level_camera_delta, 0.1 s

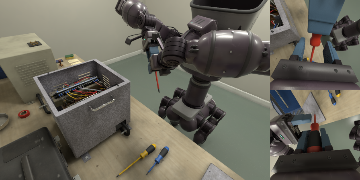R 87 253 575, 17 71 -68, -15 71 69, 30. L 100 280 525, -15 71 69, 98 0 21, 50. Camera 717, 1 61 80, 100 -2 0

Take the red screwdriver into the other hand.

R484467533504506498470 L512473470500500500500
